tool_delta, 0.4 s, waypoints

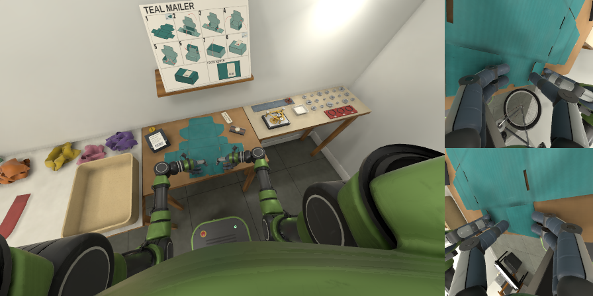R -6 817 375, -62 78 3, 78 62 -3, 37, tips 0 -26 145, 12 29 147, -12 27 147. L -117 813 358, 55 79 25, 73 -61 32, 32, tips 0 26 146, 12 -23 146, -12 -24 147. Base. Camera 851, 0 86 52, 100 0 0

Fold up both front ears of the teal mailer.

R513471500496502503503t500500500i500495499m500509502 L523491477502499501510t500500500i500490502m500490502 B500500500
